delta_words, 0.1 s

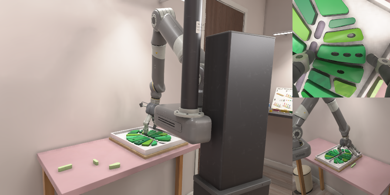R 32 346 1202, -14 99 9, 48 -1 87, 99, tips 0 -63 176, 30 121 160, 0 59 178, -30 120 161. Base. Camera 1259, 0 12 99, 100 -1 0

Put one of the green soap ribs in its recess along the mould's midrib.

R right 6 up 27 away 1 cw 5 close 6t500501500i500504496m500496500r500504496 B500500500
